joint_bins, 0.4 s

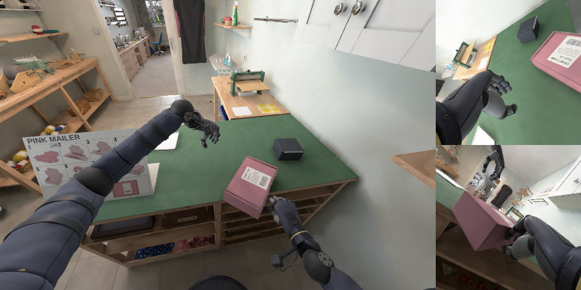R joints -37 38 -11 131 -54 -22 78, 395 -224 40, 66 11 -74, 73 12 67, 4, tips 15 33 124, 16 60 125, 6 44 75, -10 40 66, -21 39 60. L joints 67 18 -56 86 57 -76 4, 614 4 186, 5 5 -100, -65 76 0, 34, tips 15 -23 125, 21 -71 126, 4 -71 125, -13 -72 122, -28 -74 109. Torso joints 736. Base. Head -3 42. Camera 134 -5 605, 74 -4 -67, -5 -100 0

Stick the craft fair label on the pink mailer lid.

164 123 96 122 146 106 103 10 128 128 128 128 128 128 128 128 128 128 128 128 128 128 128 128 128 128 128 128 128 128 91 128 128 128 128 128 128 128 128 128 128 128 128 128 128 128 128 128 128 128 128 128
